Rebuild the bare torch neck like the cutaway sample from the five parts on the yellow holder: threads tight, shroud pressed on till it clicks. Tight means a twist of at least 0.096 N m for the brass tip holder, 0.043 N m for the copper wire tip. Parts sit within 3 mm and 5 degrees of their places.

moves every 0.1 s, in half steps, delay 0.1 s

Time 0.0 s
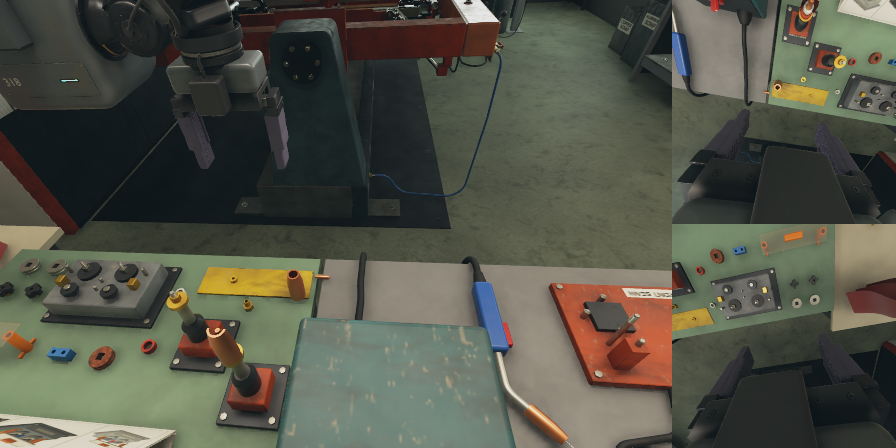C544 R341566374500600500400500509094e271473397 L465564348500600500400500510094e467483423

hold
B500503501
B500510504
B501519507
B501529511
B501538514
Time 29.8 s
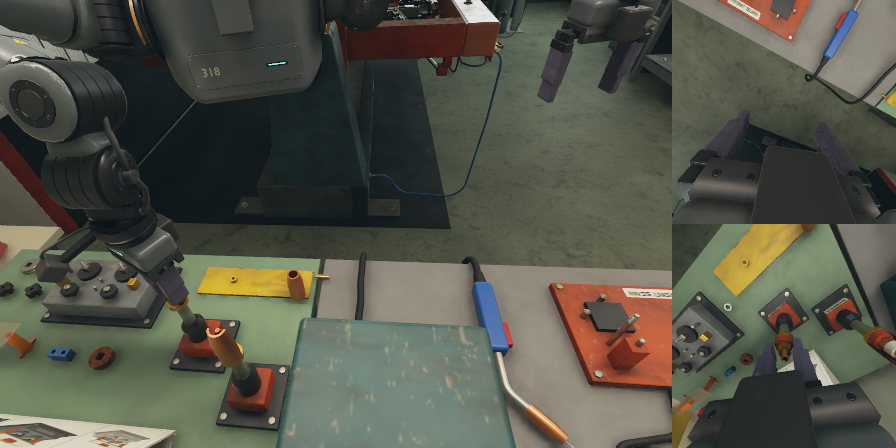C544 R430607327500600500594500466026e371505358 L590564384500600500401500483094e572483457

R500500500500386500500
R500500500500384500500e500498500
R500500500500384500500
R500500500500384500500e498502499
R500500500500384500500
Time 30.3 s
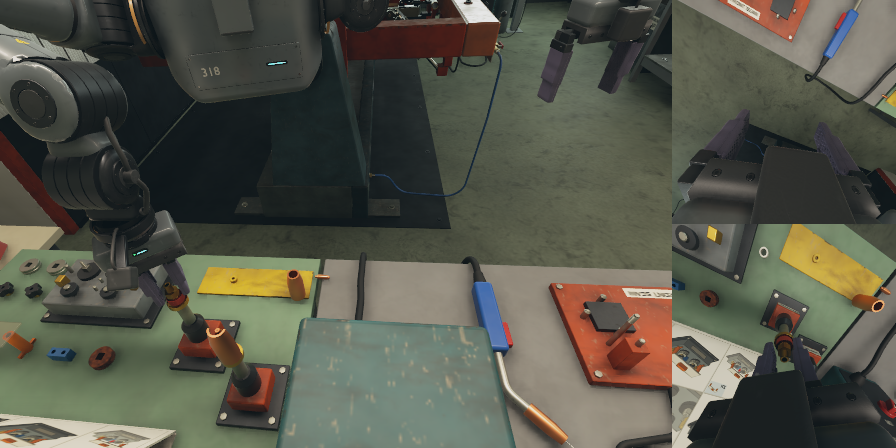C544 R430607327500600500572500570026e371504358 L590564384500600500401500483094e572483457

R501500498500386500500e496504499
R501498498500384500500
R500500500500384500500e498502499
R500500500500384500500
R500500500500388500500e496504499
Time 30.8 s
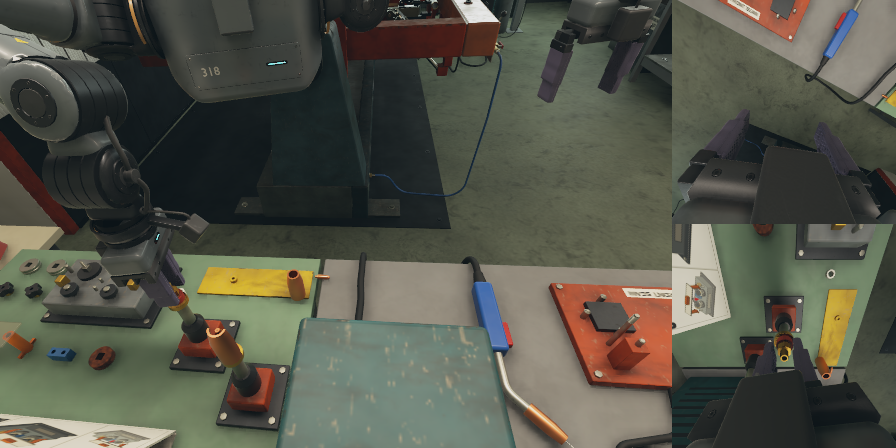C544 R430607327500600500469500595026e371504358 L590564384500600500401500483094e572483457

R500500500500400500500
R498500499502418501483
R500500500502452501500
R500500500500484500500
hold
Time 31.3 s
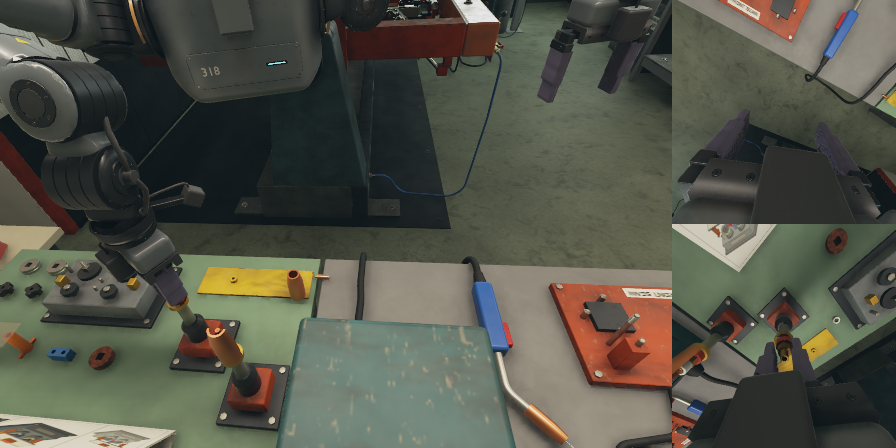C544 R430607327500600500420500560017e372503358 L590564384500600500401500483094e572483457

hold
hold
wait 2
R500500500500550500500
R500500500500600500500
R500500500500614500500
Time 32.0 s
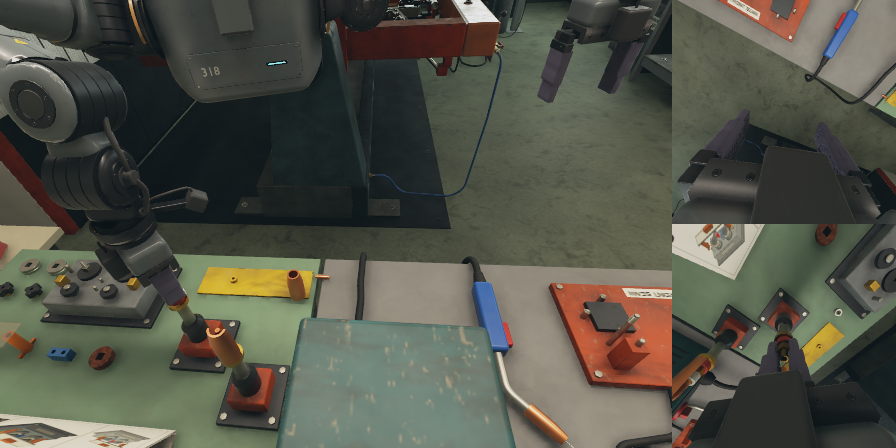C544 R430607327500600500448500585016e370506358 L590564384500600500401500483094e572483457

R500500500500616500500
R500500500500616500500
R500500500500616500500e493518496
R500500500500616500500
R500500500500616500500
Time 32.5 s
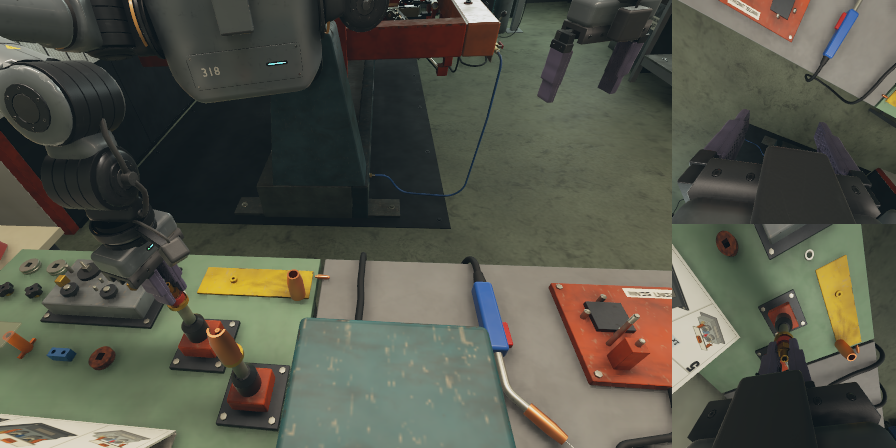C544 R430607327500600500554500584016e367512356 L590564384500600500401500483094e572483457

R500500500500616500500e497510497
R500500500500616500500e502496501
R500500500500614500500
R500500500500616500500e502498501
R500500500500616500500
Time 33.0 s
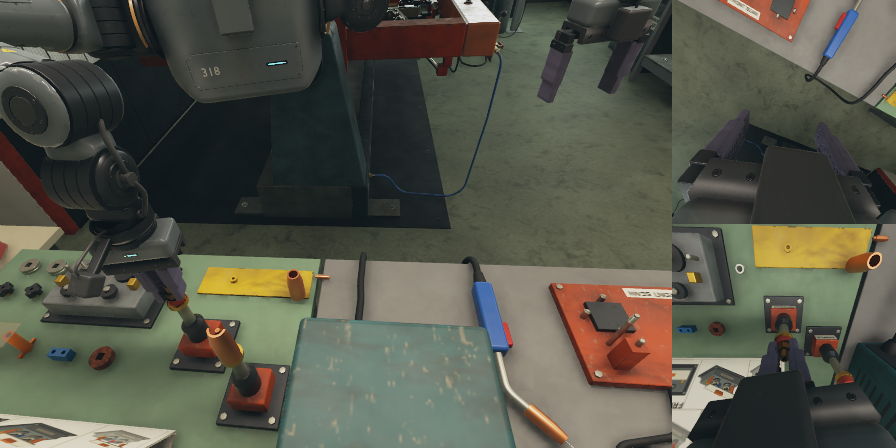C544 R430608327500600500599500488016e367514355 L590564384500600500401500483094e572483457

R500500500500616500500e502498501
R500500500499616502500e504494501
R500500500500616500500
R500500500500614500500e500498500
R500500500500616500500
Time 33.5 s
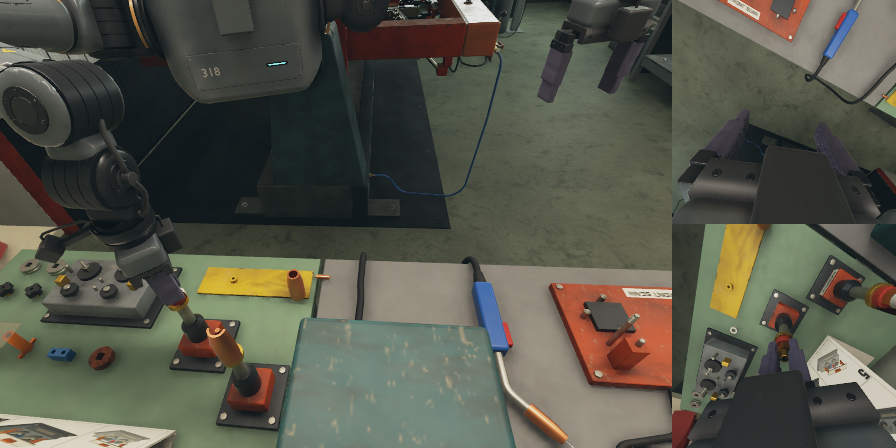C544 R430608327500600500533500406016e367514355 L590564384500600500401500483094e572483457

R500500500500616500500e502496501
R500500500500616500500e501494503
R499500502500616500500e500502500
R499500502500614500500e500498500
R499500502500600500500
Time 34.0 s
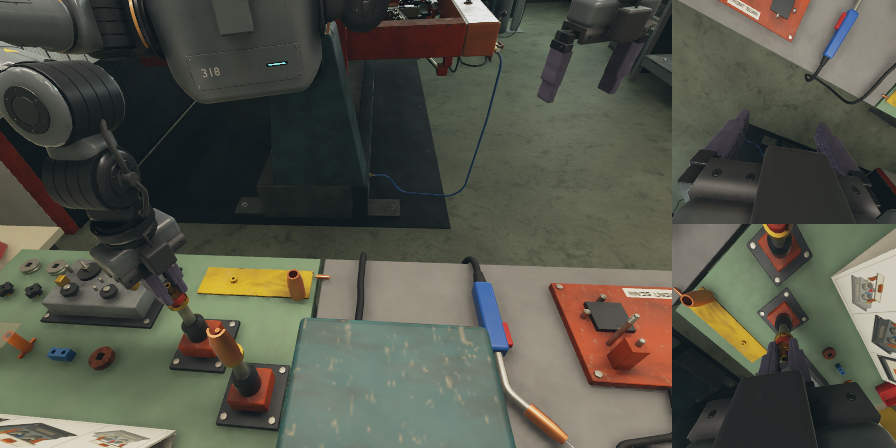C544 R430608327500600500430500429016e367514355 L590564384500600500401500483094e572483457

R499500502500582500515e499510497
R499500502500548500510
hold
hold
hold
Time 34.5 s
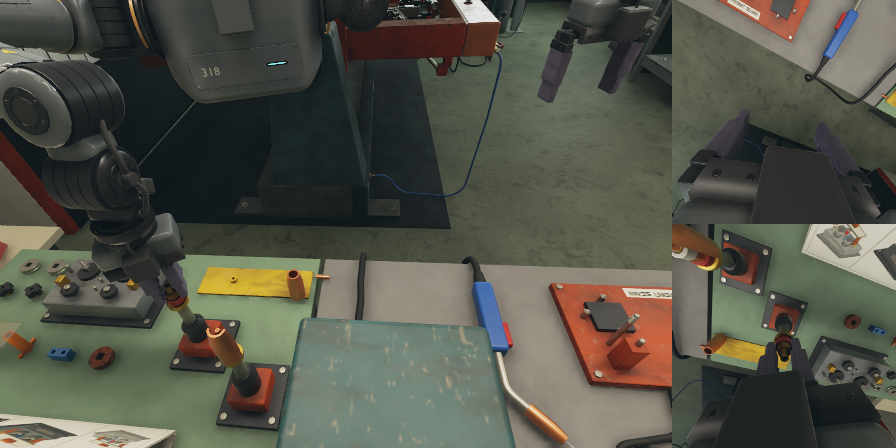C544 R430608327500600500408500461029e366515355 L590564384500600500401500483094e572483457

hold
hold
hold
R500500500500450500500
R500500500500402500500e509478505
R501500498500386500500
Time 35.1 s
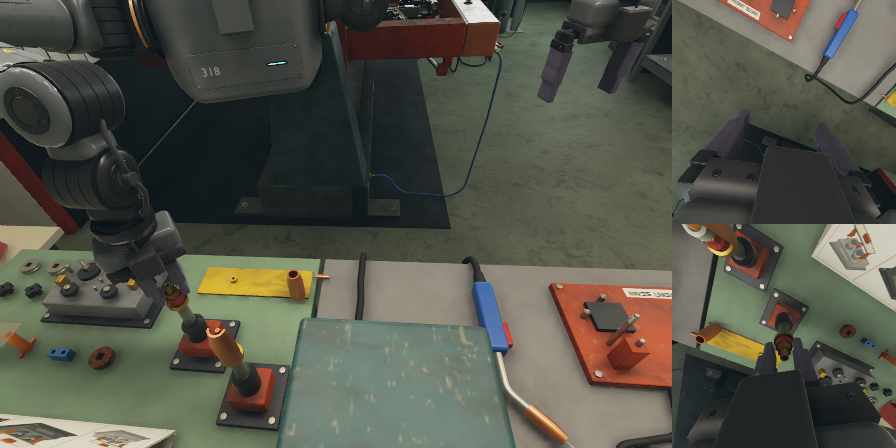C544 R430608327500600500428500430026e367513356 L590564384500600500401500483094e572483457

R500500500500384500500
R500500500500384500500e508476507
R500500500500384500500
R500498500500384500500e512474508
R500500500500386500500
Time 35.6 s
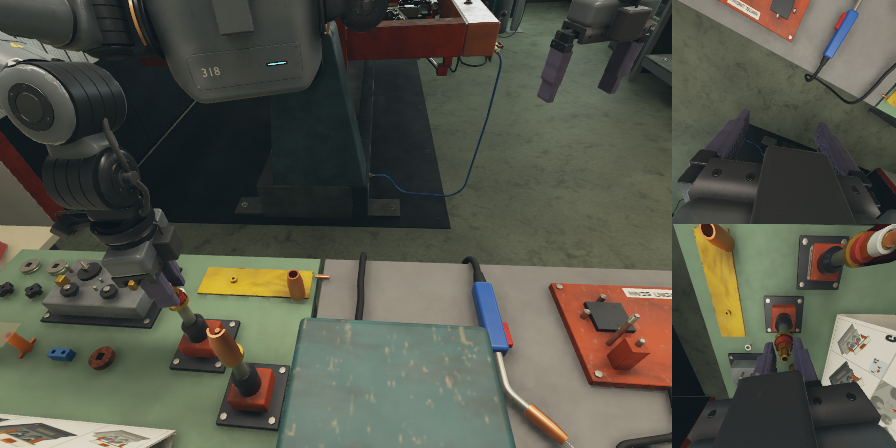C544 R430608327500600500532500405026e370506357 L590564384500600500401500483094e572483457

R500500500500384500500e510488503
R500500500500384500500
R500500500500386500500e498502499
R500500500500384500500
R498500499500384500500e498504499
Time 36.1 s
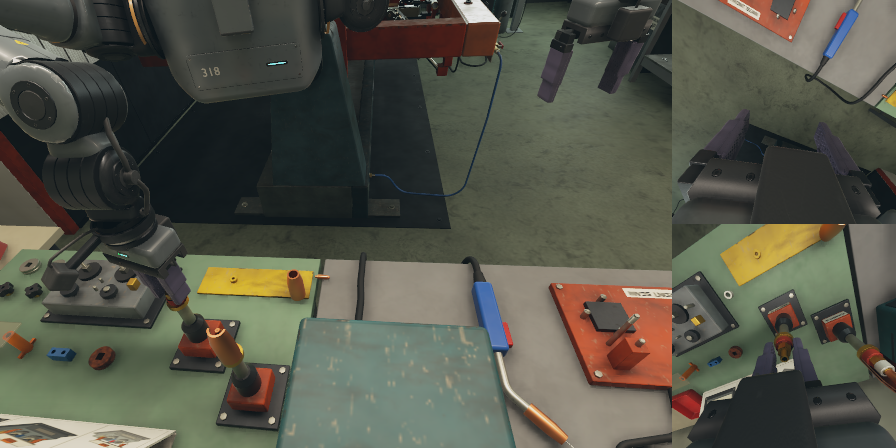C544 R430608327500600500599500487026e371504358 L590564384500600500401500483094e572483457

R500500500500384500500
R500500500500384500500e496504499
R500498500500384500500
R500500500500386500500e498502499
R500500500500384500500
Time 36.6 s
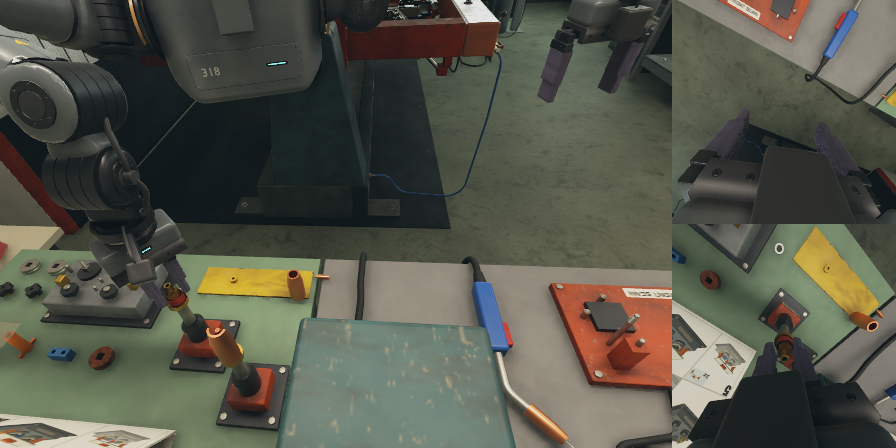C544 R430608327500600500555500583026e371505358 L590564384500600500401500483094e572483457

R500500500500384500500e500498500
R500500500500384500500e498502499
R500502500500384500500e498502499
R500500500500388500500e500502500
R500500500500400500500
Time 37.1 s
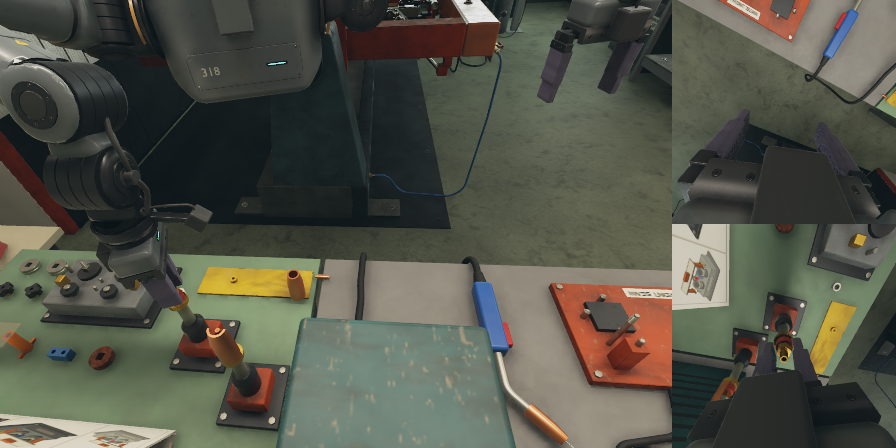C544 R430608327500600500450500586026e371505358 L590564384500600500401500483094e572483457

R500500500502418501483
R500498500502452501500
hold
R500500500
hold
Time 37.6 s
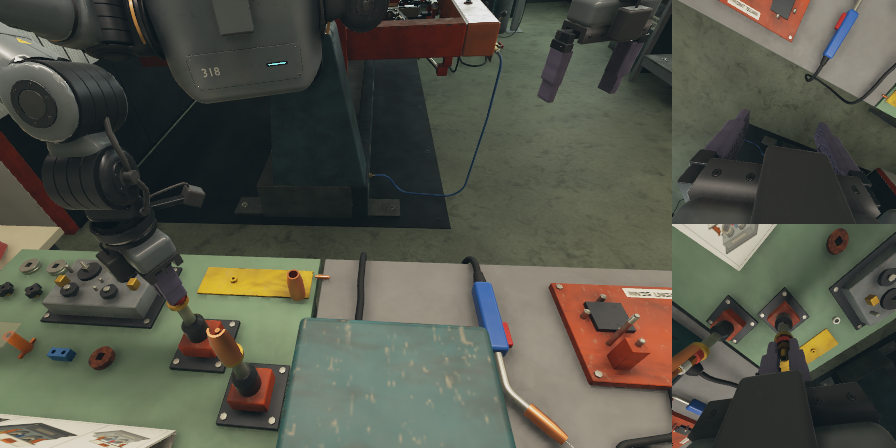C544 R430608327500600500420500560017e372503359 L590564384500600500401500483094e572483457

R500500500500500500500
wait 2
R500502500500546500500
R500502500500590500500
R500502500500604500500
R500502500500606500500
R500502500500606500500e491518495
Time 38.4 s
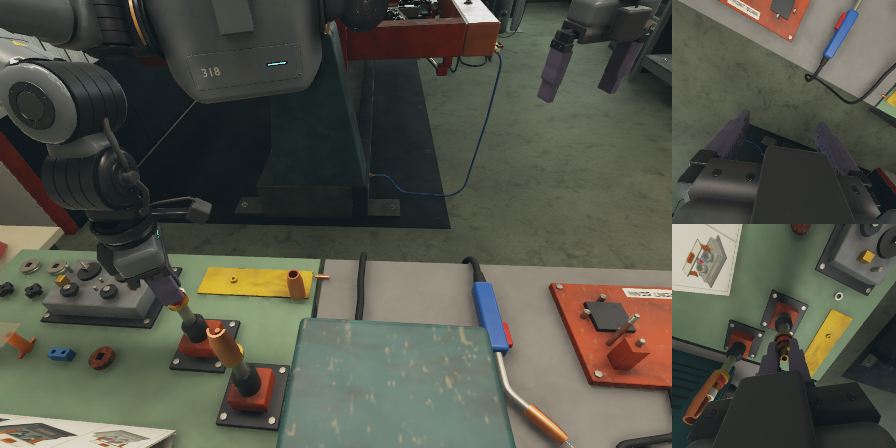C544 R430608327500600500473500596016e369508357 L590564384500600500401500483094e572483457

R500502500500606500500
R500502500500604500500
R500502500500604500500
R499502502500606500500
R499502502500606500500e495514496
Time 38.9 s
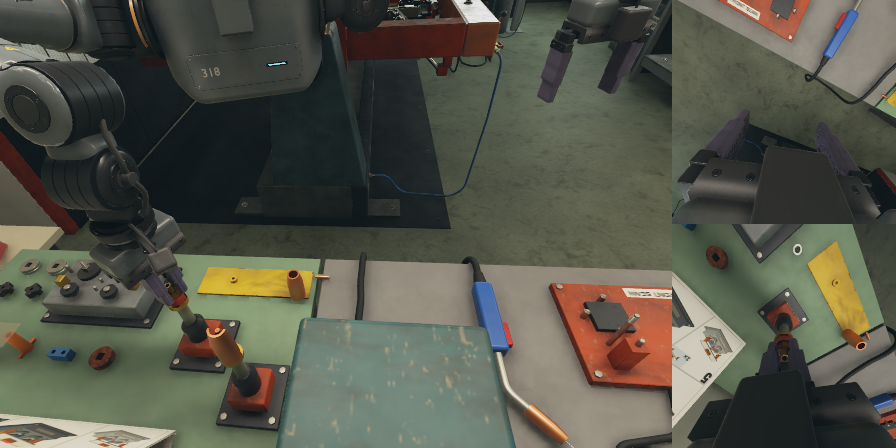C544 R430608327500600500559500580016e367513356 L590564384500600500401500483094e572483457

R499502502500606500500e502496501
R499502502500604500500
R499502502500604500500e501504498
R499502502500606500500e504494501
R499502502500606500500
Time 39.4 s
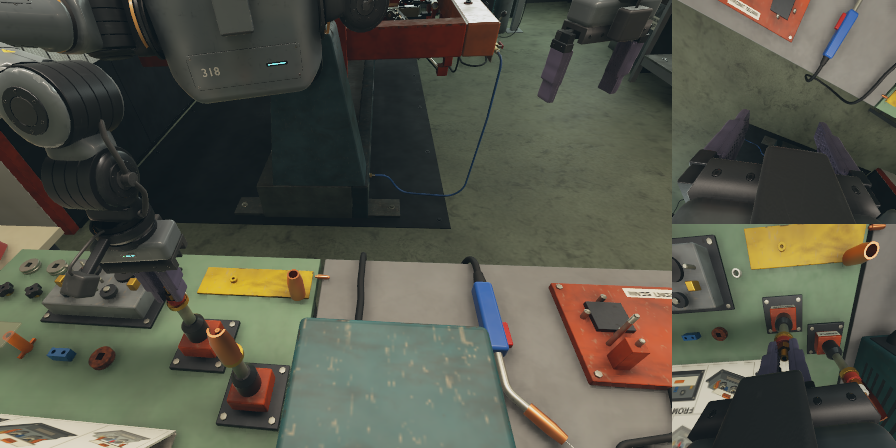C544 R430608327500600500598500481016e367514355 L590564384500600500401500483094e572483457

R499502502500604500500e504500499
R499502502500604500500e504492501
R500502500500604500500
R500502500500592500500e499508497
R500502500500574500500e504492501
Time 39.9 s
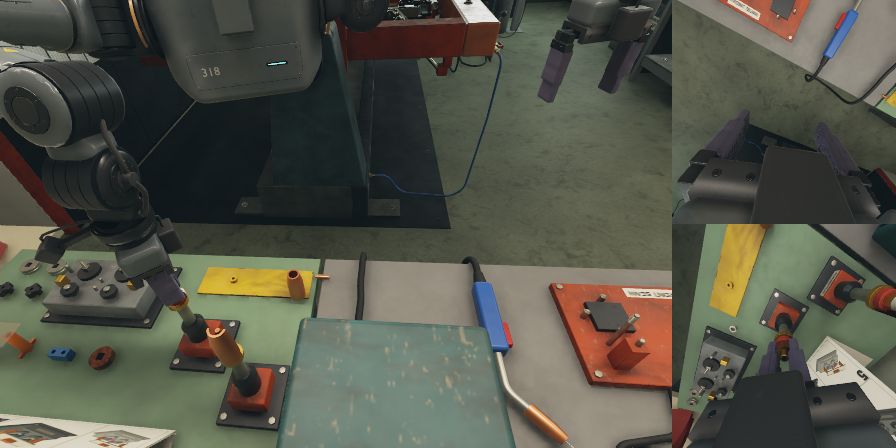C544 R430608327500600500538500408017e367514355 L590564384500600500401500483094e572483457

R500502500500544500500
R499500502500516500500
hold
hold
R500500500500502500515
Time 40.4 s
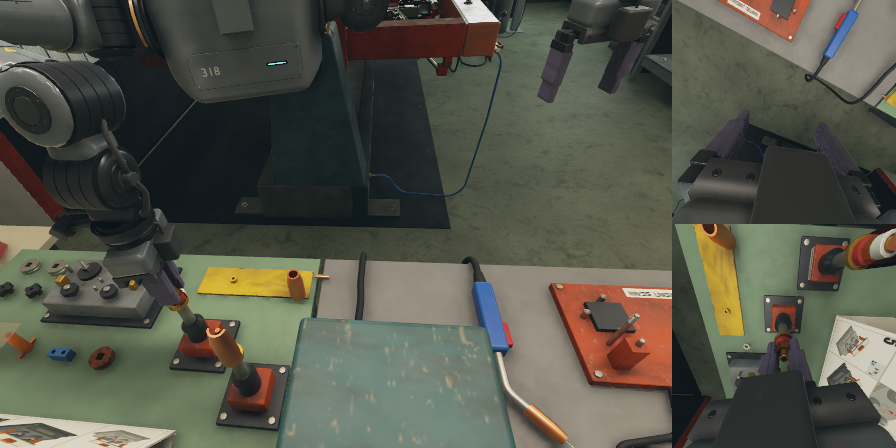C544 R430608327500600500513500401018e367513355 L590564384500600500401500483094e572483457

R500500500500502500514
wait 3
R500500500
hold
hold
R500484500
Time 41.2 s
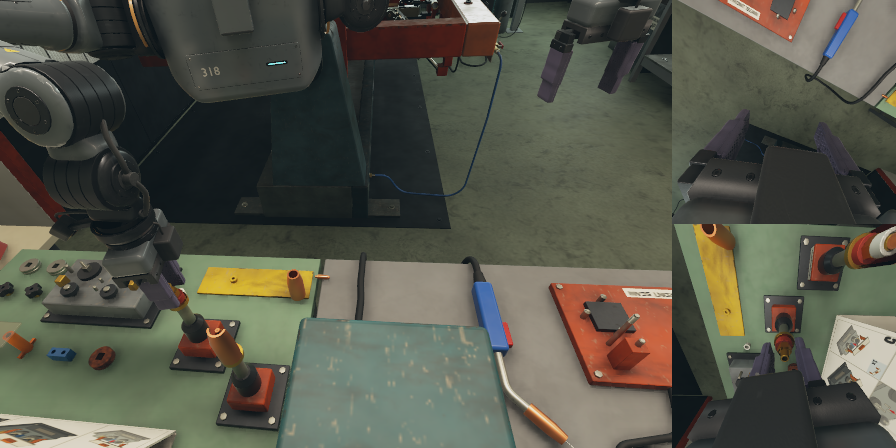C544 R430608327500600500512500401032e367513355 L590564384500600500401500483094e572483457

R499466502
R493446508e492462516
R486440518500500500504e485446527
R469474543e466466527
R454520565502500501500e443500521
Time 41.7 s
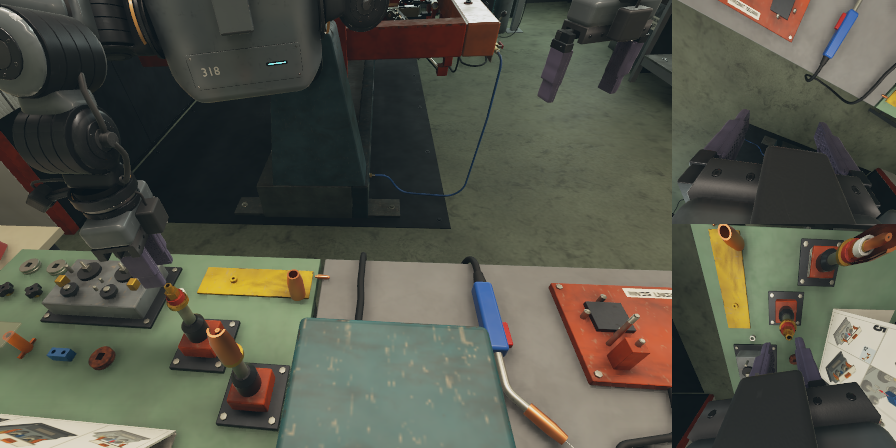C544 R427597332500600499512499401032e362505361 L590564384500600500401500483094e572483457

R448552569
R455568561
R459580554
R462584551
R466588546e478544497
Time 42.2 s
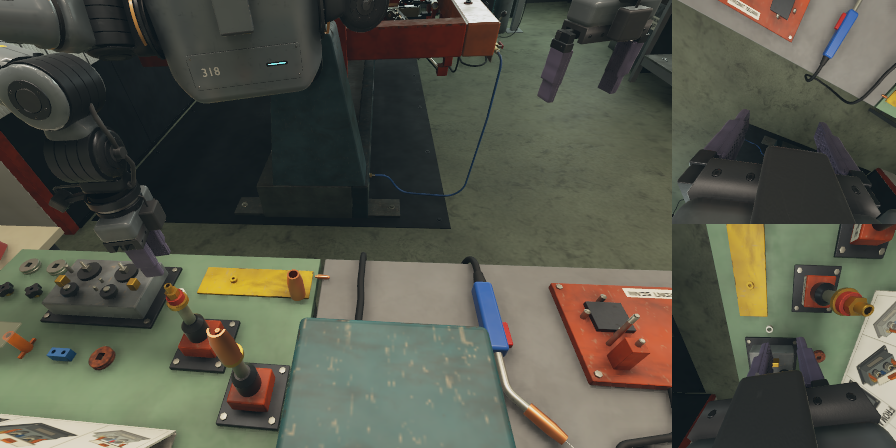C544 R414616349500600500512500401036e349515362 L590564384500600500401500483094e572483457

R470590541e483550494
R480582529e484564492
R487572519e487562494
R493554508
R497536501
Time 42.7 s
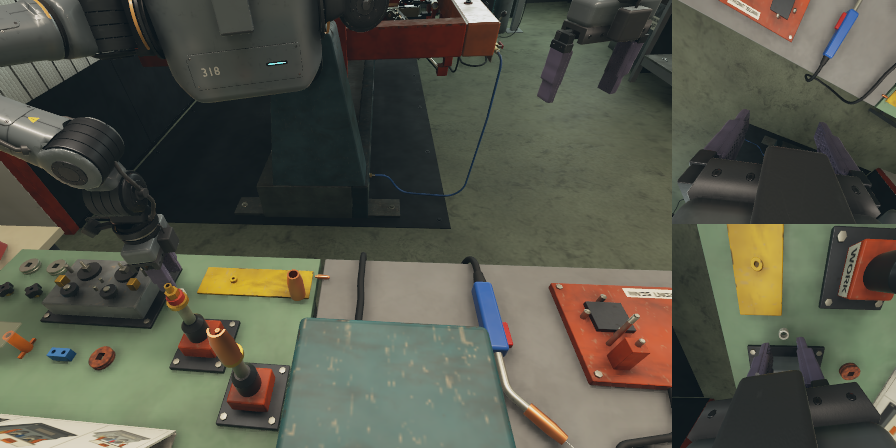C544 R409637356500600500512500401036e346530360 L590564385500600500401500483094e572483457

R501518498
hold
hold
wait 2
R500516500
R500532500e499528497
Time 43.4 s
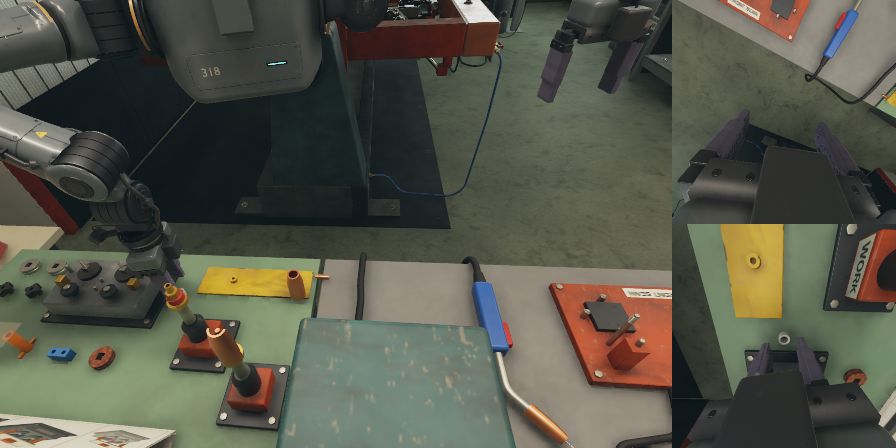C544 R409640356500600500512500401036e347532359 L590564384500600500401500483094e572483457

R500534500e501536498
R500528500e498530499
R500518500e498522499
R500512500e500510500
hold
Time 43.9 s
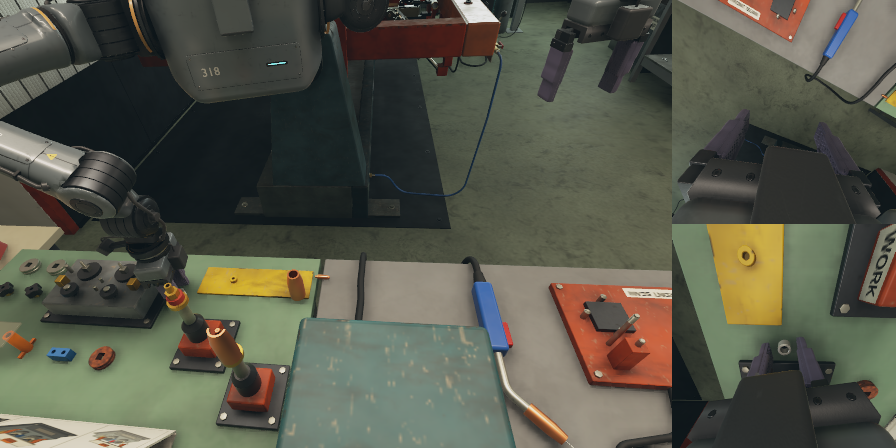C544 R409647356500600500512500401036e347539359 L590564384500600500401500483094e572483457

hold
R500500500500500500473
hold
hold
hold
hold
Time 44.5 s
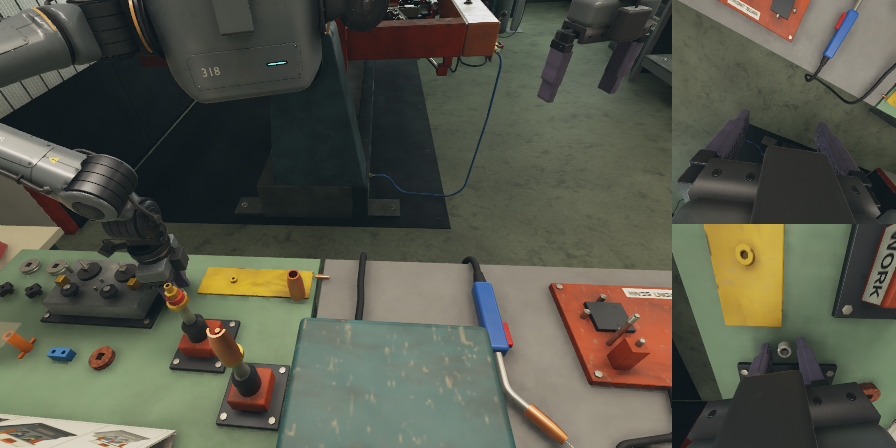C544 R409648356500600500512500401028e347539359 L590564384500600500401500483094e572483457

hold
hold
hold
R501488498500498500500
R503472497500494500500
R507452492500486500500
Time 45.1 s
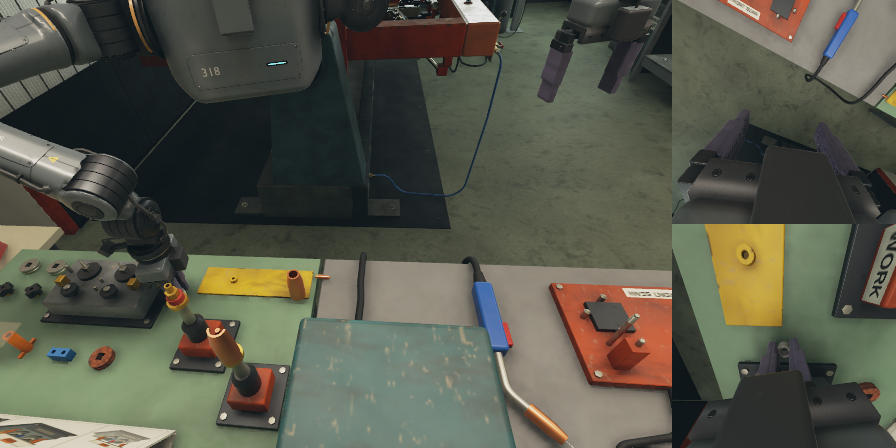C544 R409646356500600500513500401017e346537359 L590564385500600500401500483094e572483457

R511434485500478500500
R517414474500470500500
R524400466500462500500e516436501
R530396459500456500500e523428501
R535396452502452501500
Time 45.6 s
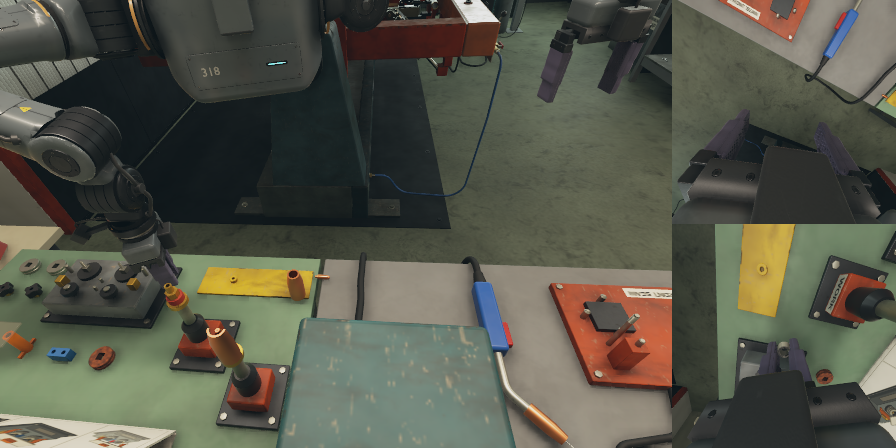C544 R414624349500600499540499409017e348522360 L590564384500600500401500483094e572483457

R540400448502450501500e544424502
R544406443500452500500e551420504
R545420439500458500500e554440501
R545440441500464500500
R537476451500474500500
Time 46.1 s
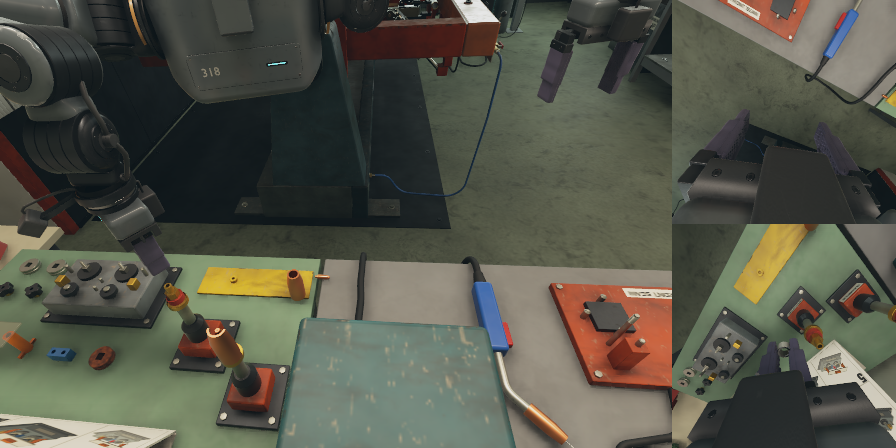C544 R425598334500600500576500435017e362505360 L590564384500600500401500483094e572483457

R526506464498482499500
R513518481498490499500
R504516493500494500500
R501510498500498500500
hold
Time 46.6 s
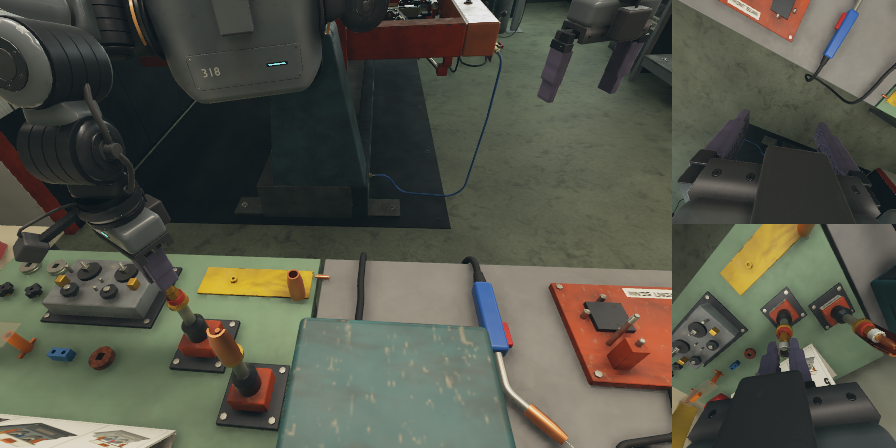C544 R430599327500600500584500445017e368506358 L590564384500600500401500483094e572483457

hold
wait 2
R500502500
R500508500
R500510500
R500508500
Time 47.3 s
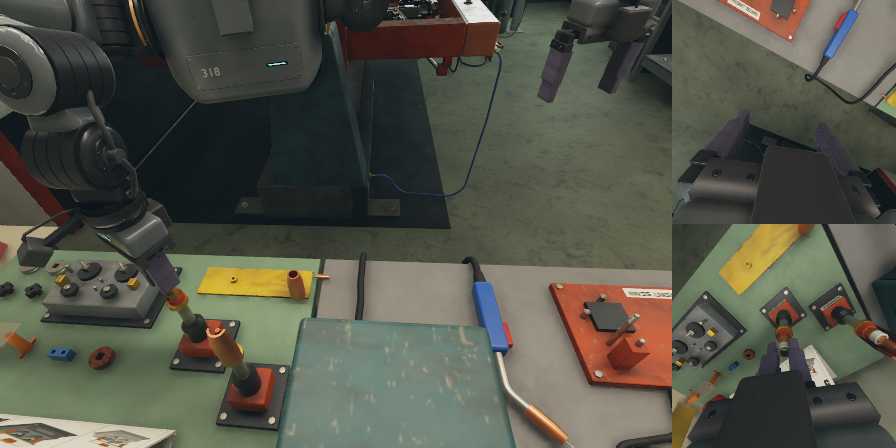C544 R430601327500600500584500445017e367507358 L590564384500600500401500483094e572483457

R500506500
R500504500
R500506500
R500510500
R500512500
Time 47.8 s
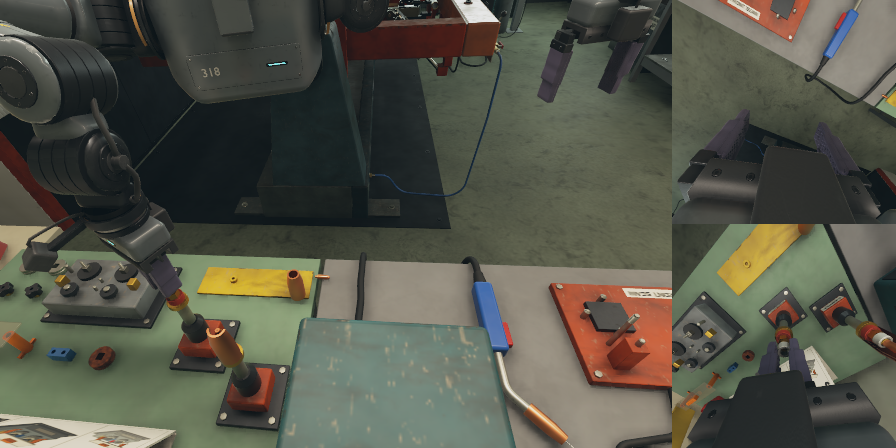C544 R430603327500600500584500445017e368508357 L590564384500600500401500483094e572483457

R500510500
R500510500
hold
hold
R500500500
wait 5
R500500500500500500515
R500500500500500500514
hold
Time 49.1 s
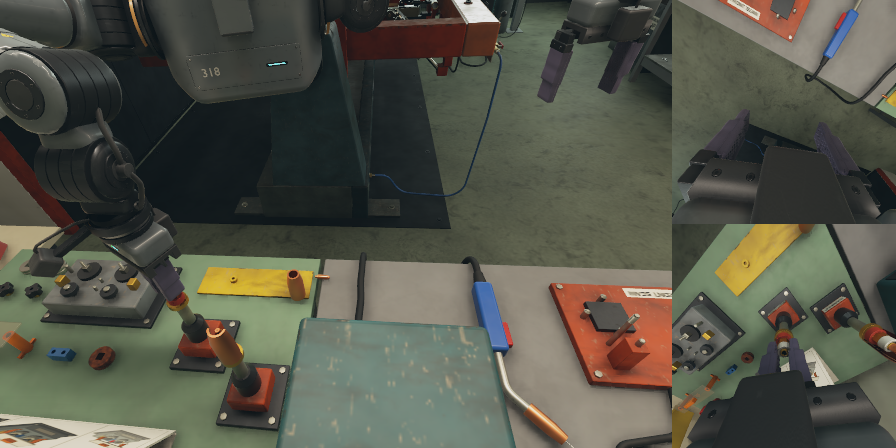C544 R430605327500600500584500445017e368509357 L590564384500600500401500483094e572483457

hold
hold
hold
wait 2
R502484501500492500500
R507468504500482500500
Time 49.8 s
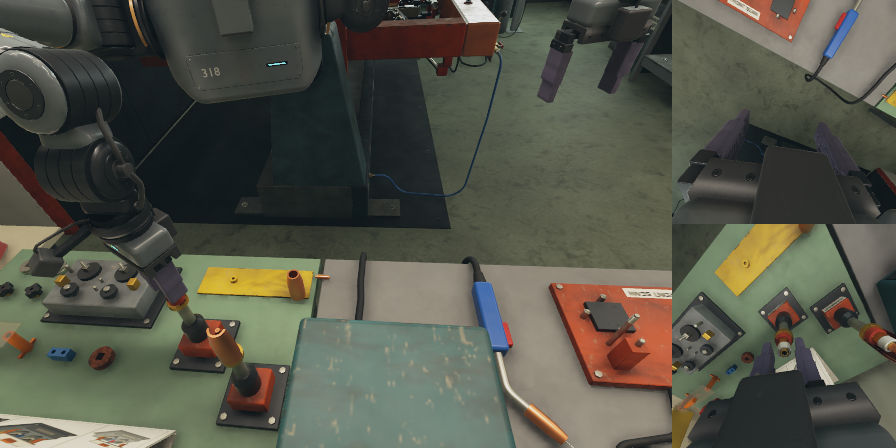C544 R430604327500600500584500446031e368509357 L590564384500600500401500483094e572483457

R526466517500472500500
R546474532500460500497
R566496543500448500507
R575518548500440500500
R574530550500434500500e568498493
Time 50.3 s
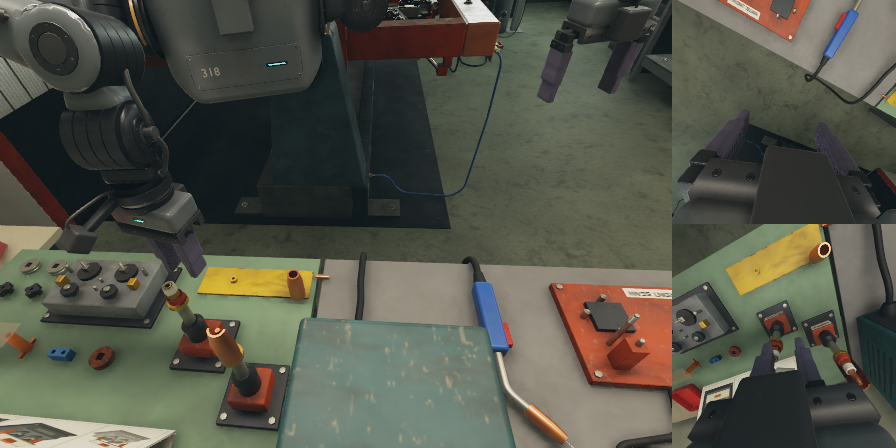C544 R442599335500600500598500481028e378505357 L590564384500600500401500483094e572483457

R573536547500432500500
R570540544500432500500
R568542543501430498500
R564544542501430498500
R562546541500432500500
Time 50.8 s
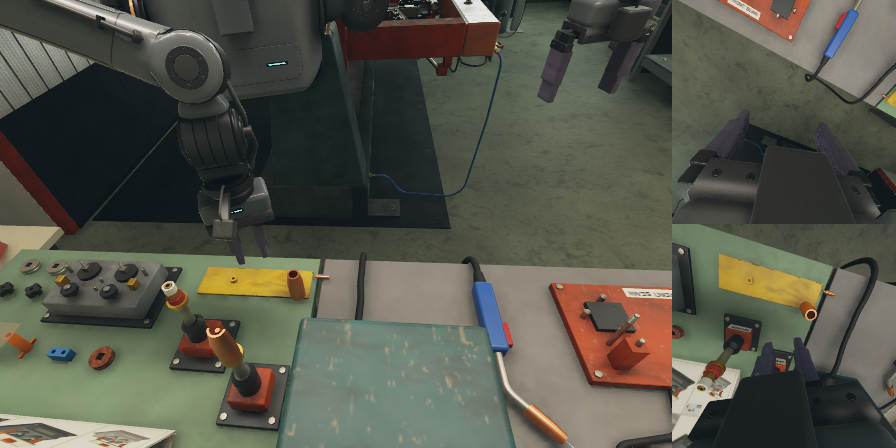C544 R462610348500600500589500546028e398507356 L590564384500600500401500483094e572483457

R564550542500432500500e577514508
R564554542500432500500e578520511
R561562539500434500500e576528512
R556566535501438498500e573532515
R541566528501448498500e556540510
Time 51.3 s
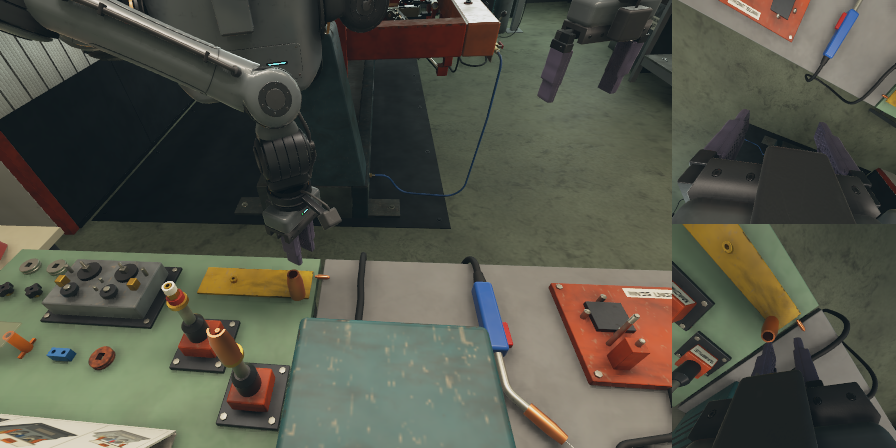C544 R479626359499600500542500591028e420514359 L590564384500600500401500483094e572483457

R527562519500458500500e532556498
R516550509500470500500e513556492
R507536504501482498500e502542492
R500518500e497522495
Re497508497
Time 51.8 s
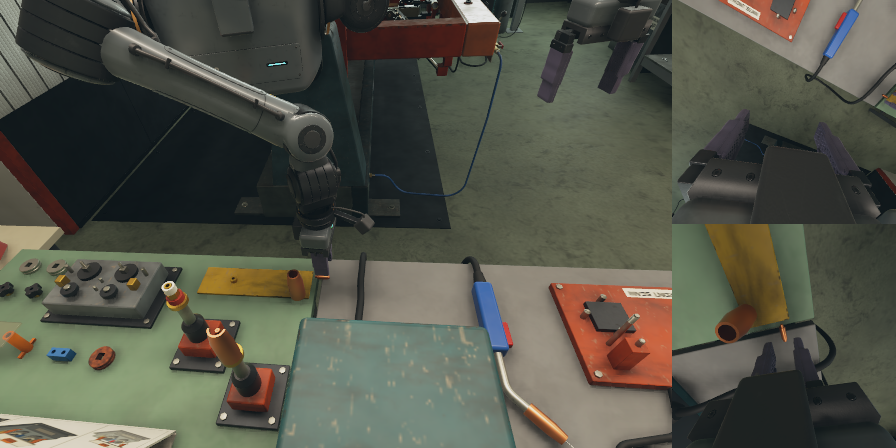C544 R485640363500600501513499599028e424526359 L590564384500600500401500483094e572483457

R501498498498500499500
hold
hold
hold
R497518501500502500500
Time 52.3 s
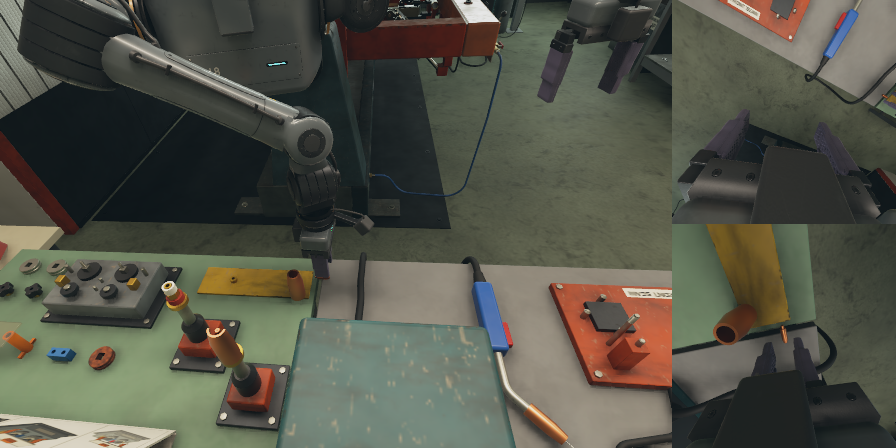C544 R485640363500600500513500599028e424526358 L590564384500600500401500483094e572483457

R497534503
R499534504502502501500e501536496
R500528500e492540491
R501520498e494532494
R501512498e502516501
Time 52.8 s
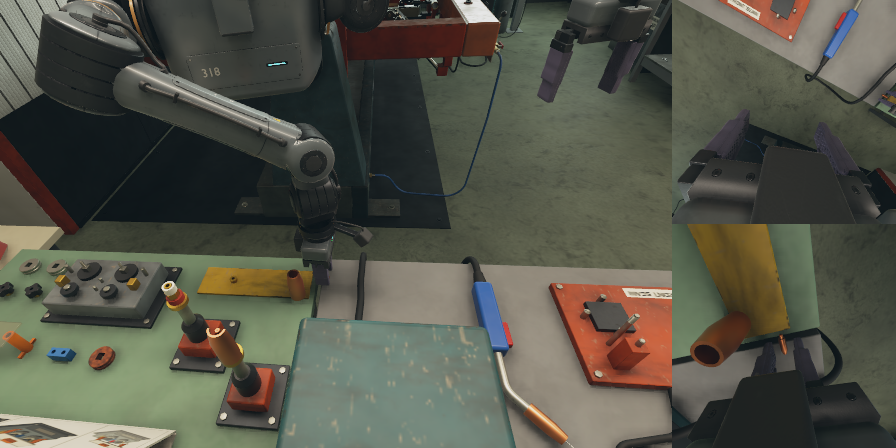C544 R484647363500600501514499599028e424534357 L590564384500600500401500483094e572483457

R500508500
hold
hold
R500498500500500500472
hold
hold
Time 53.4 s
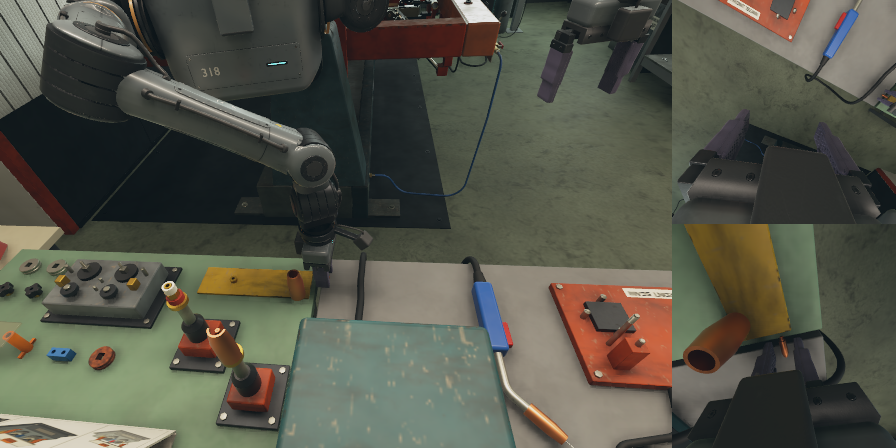C544 R484648363500600500514500599028e424535357 L590564384500600500401500483094e572483457

hold
hold
hold
hold
hold
R500488500499500496500
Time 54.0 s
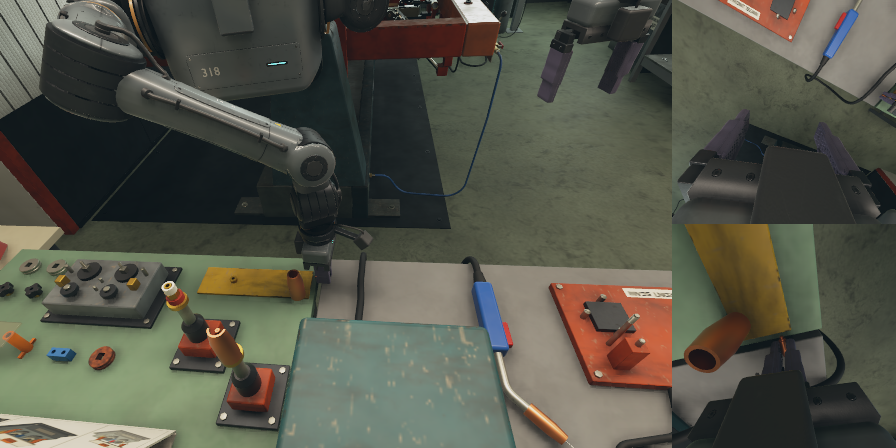C544 R484648363500600500514500599009e424535357 L590564384500600500401500483094e572483457

R500474500501500492500
R495454496501498484500
R490436492502496475500
R474420483502494463500
R461410472503492453500e330460478
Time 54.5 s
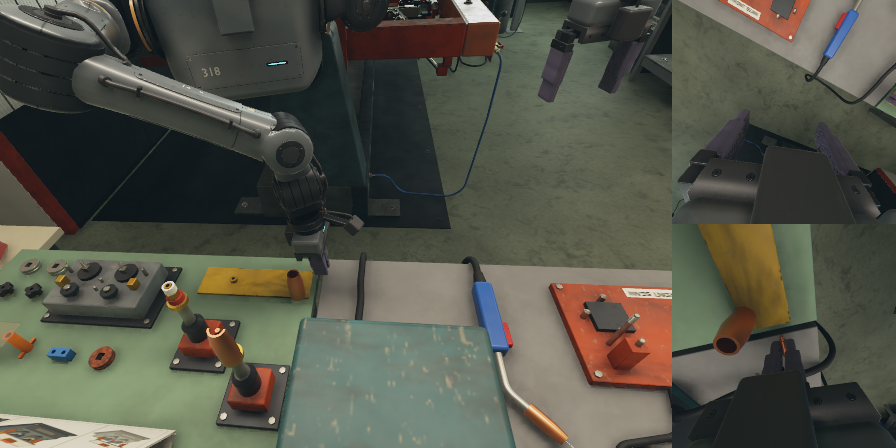C544 R483636362516599501512497599009e404527351 L591564384500600500401500483094e572483457

R449414464503492446500e310470497
R444422460502494444500e299498516
R438428459500494441500e296524538
R430436456501492439500e310542560
R425440452500492437500e334554576
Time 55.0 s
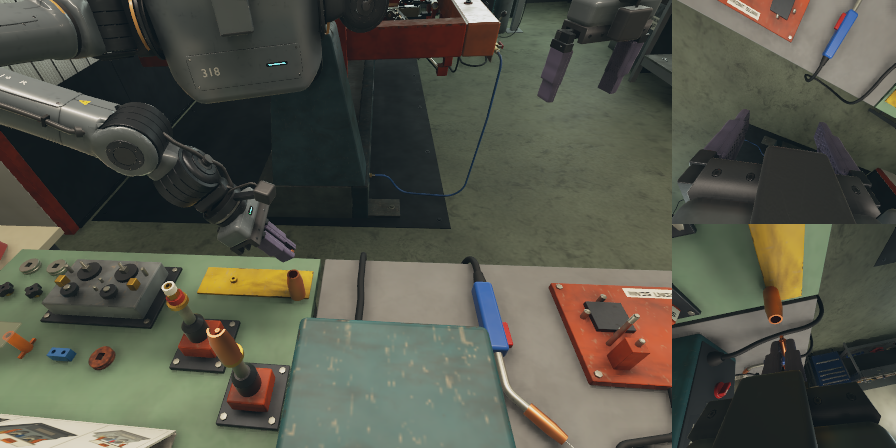C544 R467613351563577505502492600009e351528358 L590564384500600500401500483094e572483457

R423440447498494434500e363560584
R419442444498496434500e392556580
R416446443497496438500
R415454445495496444500
R418464448497498451500
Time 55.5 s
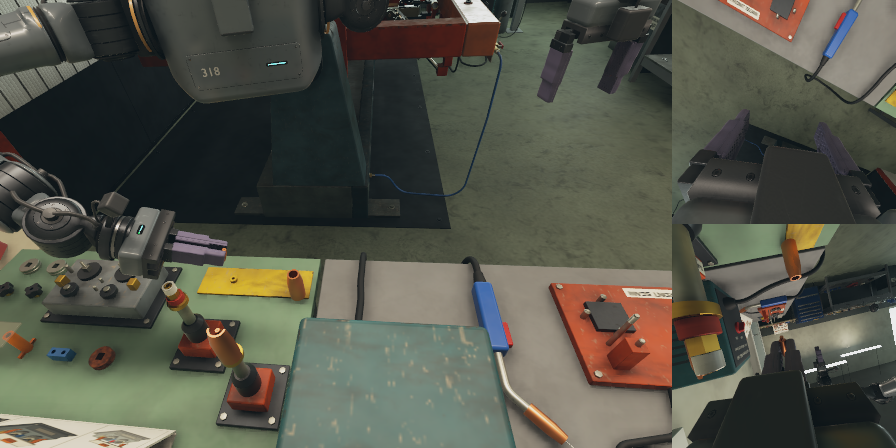C544 R445597336596529507494496600009e324542377 L590564384500600500401500483094e572483457

R432482457498498461500
R450498467498498474500
R471510480499500483500
R490516492501500490500
R498512499
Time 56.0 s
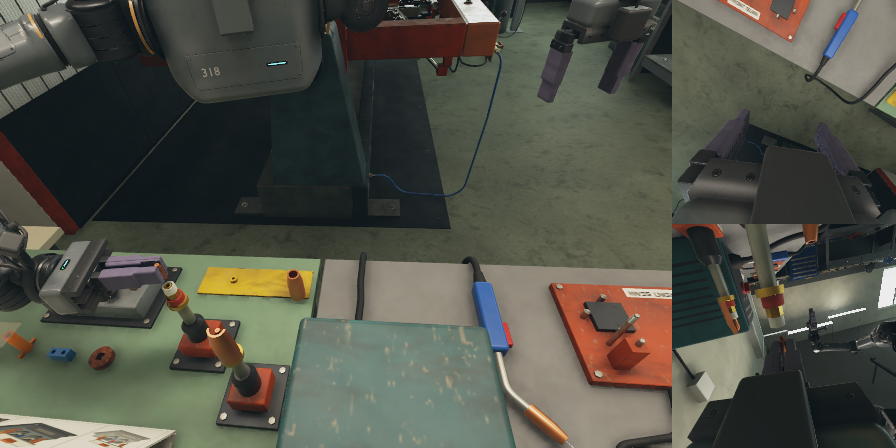C544 R431594327600502508492500600009e323550380 L590564384500600500401500483094e572483457

R500506500
R500502500500500500500
hold
hold
R500502500
R500504500
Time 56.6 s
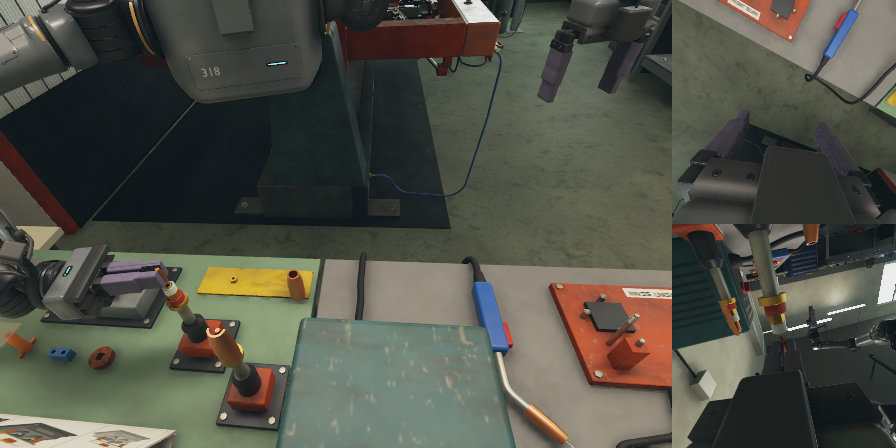C544 R431595327600500508492500600009e323551379 L590564384500600500401500483094e572483457

R498506499
R499508497
R501506498
R500504500
R500504500
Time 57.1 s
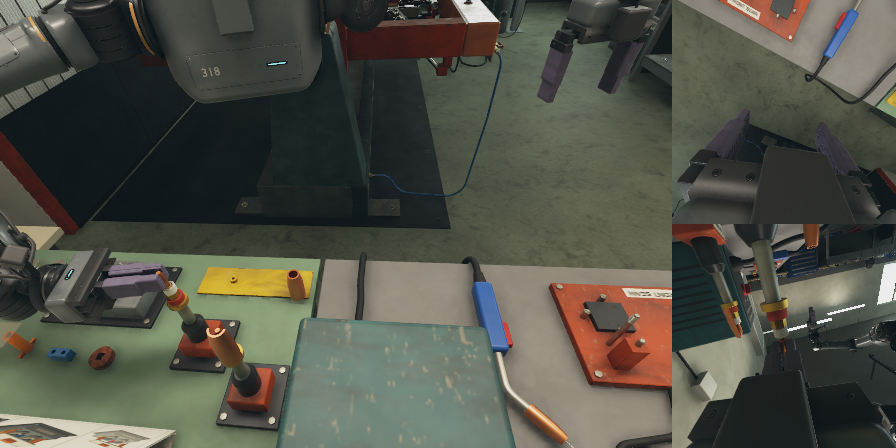C544 R431597327600500508492500600009e323552379 L590564384500600500401500483094e572483457

R500504500
R500502500
hold
hold
R500502500500500500533
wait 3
